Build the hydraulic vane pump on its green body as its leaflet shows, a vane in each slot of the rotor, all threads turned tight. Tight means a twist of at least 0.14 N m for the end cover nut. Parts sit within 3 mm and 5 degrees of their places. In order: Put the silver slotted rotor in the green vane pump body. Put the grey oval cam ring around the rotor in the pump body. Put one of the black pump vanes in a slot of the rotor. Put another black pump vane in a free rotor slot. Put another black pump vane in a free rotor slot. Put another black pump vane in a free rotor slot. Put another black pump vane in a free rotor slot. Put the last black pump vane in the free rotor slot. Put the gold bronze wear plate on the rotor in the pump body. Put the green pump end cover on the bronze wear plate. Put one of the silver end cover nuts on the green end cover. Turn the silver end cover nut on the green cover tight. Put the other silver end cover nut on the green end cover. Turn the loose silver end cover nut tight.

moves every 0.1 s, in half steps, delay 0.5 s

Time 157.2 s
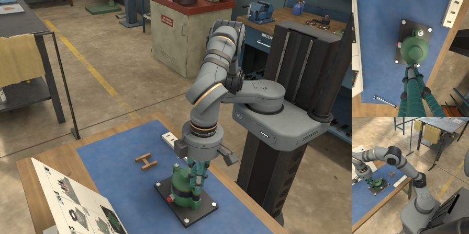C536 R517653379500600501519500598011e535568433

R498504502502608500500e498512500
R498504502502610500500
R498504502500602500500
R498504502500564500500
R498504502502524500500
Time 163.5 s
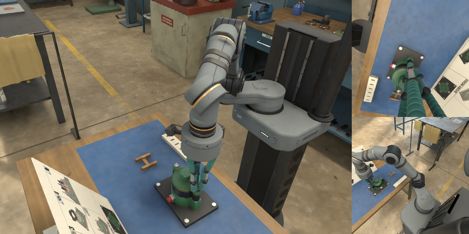C536 R517654379500600500511500401011e535566433

R498500502502612500500
R498500502502612500500e498506500
R498500502500612500500
R498500502500614500500
R498500502502614500500
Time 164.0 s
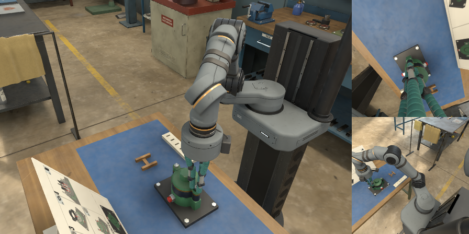C536 R517654379500600500422500437011e535566433

R498500502502612500500
R498500502500612500500e498506502
R498500502500614500500
R498500502500614500500
R498500502502612500500
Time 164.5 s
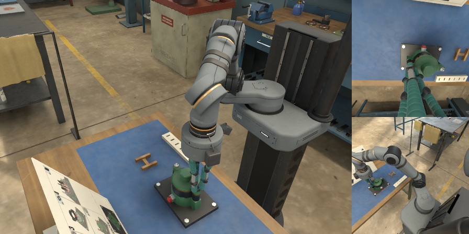C536 R517654379500600501406500535011e535567433

R498500502502612500500
R498500502500614500500
R498500502500614502500e500506502
R498500502502612500500
R498500502502612500500
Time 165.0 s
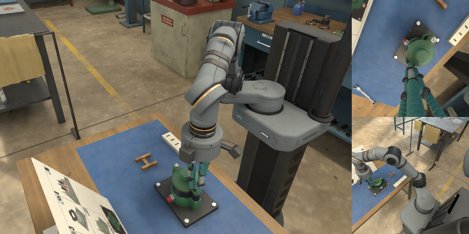C536 R517654379500600500482500598011e535568433

R498500502500612500500
R498500502500614500500
R498500502502614500500e498508500
R498500502502612500500
R498500502502610500500
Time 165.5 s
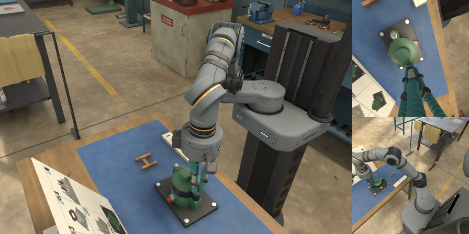C536 R517654379500600501575499566011e535569434

R498500502502576500500
R498500502502532500500
hold
hold
R498500502500500500510
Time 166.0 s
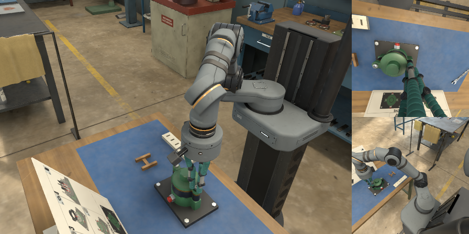C536 R517654379500600500595500470011e535570434

R498500502500500500507
hold
hold
R502500498500484500500
R502500498500442500500
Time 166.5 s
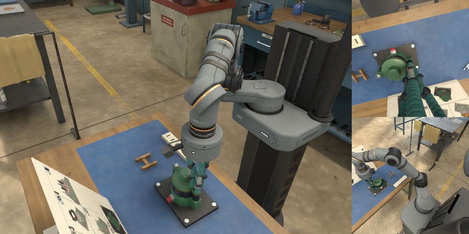C536 R517654379500600500590500457012e535570434

R500500500500406500500
R500500500500394500500
R500500500500392500500
R500500500500392500500e500504502
R500500500498392500500
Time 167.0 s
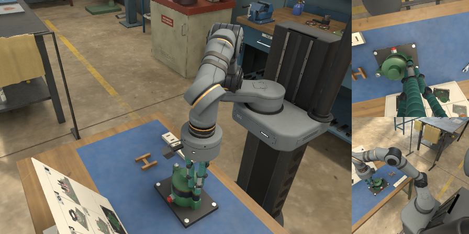C536 R517654379501600501597500474018e535570434

R500500502498392500500
R500498500500392500500
R500500498500392500500
R500500498500390500500
R500500502500392500500
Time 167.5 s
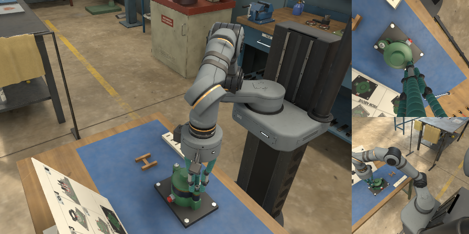C536 R517654379500600501574499567018e535569434

R500500502500392500500
R500500500500392500500
R500500500500392500500
R500500500500392500500
R500500500500392500500
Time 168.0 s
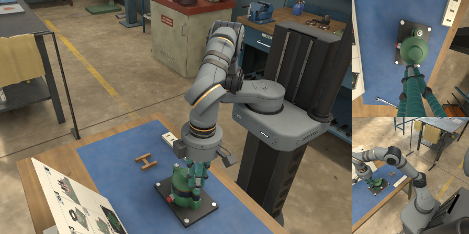C536 R517654379500600501483499598018e535568433

R500500500500392500500e498506498
R500500500500392500500
R500500500500392500500
R502500500500392500500
R500500498500392500500
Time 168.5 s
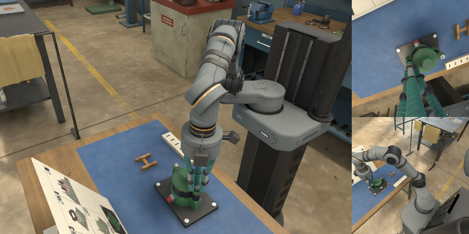C536 R517654379500600500408500538018e535567433

R498500500500392500500
R500500500500390500500
R500500500500390500500
R500500500500392502500
R500500500500410502500
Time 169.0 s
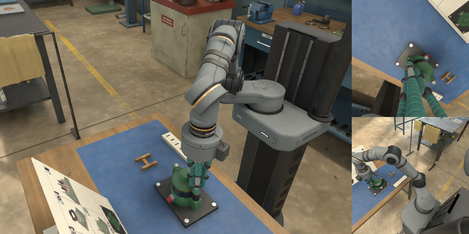C536 R517654379500600500418500442018e535567433

R500500500500450500500
hold
hold
R500500500500500500481
hold
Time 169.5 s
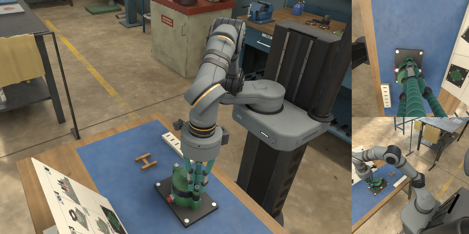C536 R517654379500600500501500400018e536566433

hold
hold
hold
hold
hold
hold
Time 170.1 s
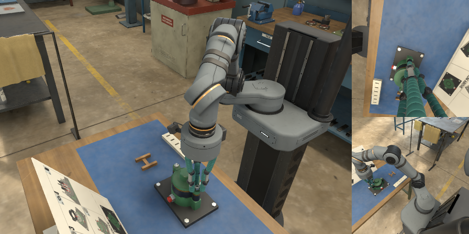C536 R517654379500600500508500400018e535566433

hold
hold
R498500502500504500500
R498500502500536502500
R498500502502578502500e500508500
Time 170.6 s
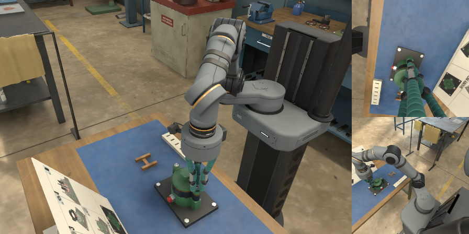C536 R517654379500600500508500400011e535566433

R498500502502602500500
R498500502500608500500
R498500502500608500500
R498500502500608500500
R498500502500610500500
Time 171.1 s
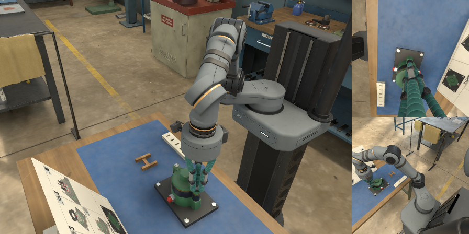C536 R517654379500600501480501402011e535566433

R498500502500610500500
R498500502500610500500
R498500502500608500500e496510501
R498500502502608500500
R498500502500608500500
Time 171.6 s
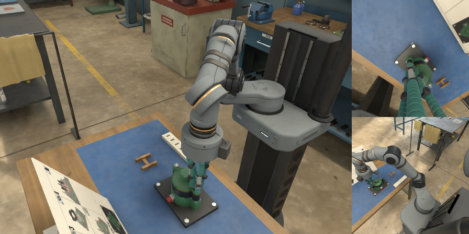C536 R517654379500600500407500463011e535567433

R498500502500610500500
R498500502500610500500
R498500502500610500500
R498500502500608500500
R498500502500608500500
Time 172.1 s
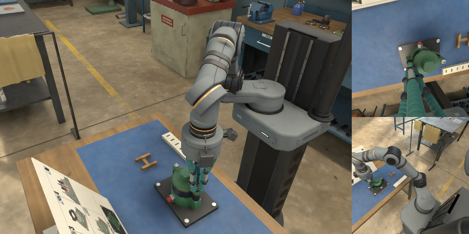C536 R517654379500600501419500558011e535568433

R498500502502610500500
R498500502502610500500
R498500502500608500500e498508502
R498500502500608500500
R498500502500610500500
